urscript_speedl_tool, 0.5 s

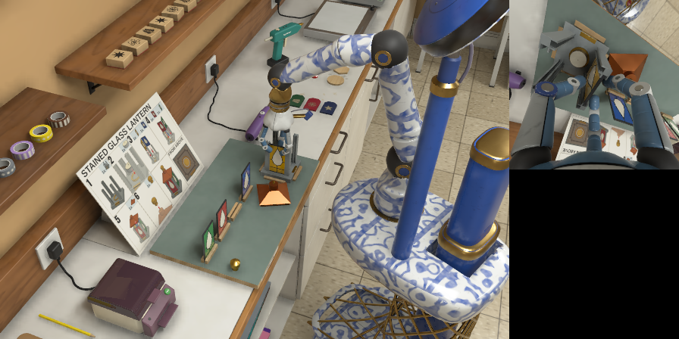R 75 1089 1367, -1 100 -2, -40 -2 -92, 30, tips 0 -23 147, 19 11 146, -20 12 147. Base. Camera 1230, 0 65 76, 100 0 0

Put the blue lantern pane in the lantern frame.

speedl(in_tool([-0.024, 0.049, -0.087, 0.00, -0.01, 0.64]), a=5)
rq_move(201)
set_thumb([0.000, 0.000, 0.000])
set_index([0.000, 0.000, 0.000])
set_middle([0.000, 0.000, 0.000])
set_base([0.000, 0.000, 0.000])
